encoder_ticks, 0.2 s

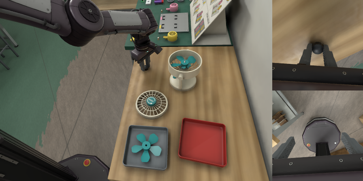R joints 1 -1 -39 94 1 -95 38, 375 21 935, 0 0 -100, 0 -100 0, 110. L joints 22 39 116 30 53 -42 14, 99 697 815, 0 -1 -100, -15 -99 1, 25. Torso joints 931. Base. Camera 518 230 1436, -46 41 -79, 78 61 -14
2062,2037,1605,3112,2057,966,2483,110,2300,2494,3372,2384,2655,1573,2213,25,931,0,0,2048

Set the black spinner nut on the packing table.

2063,2037,1604,3112,2057,965,2483,110,2300,2492,3374,2386,2653,1574,2215,38,930,0,0,2048
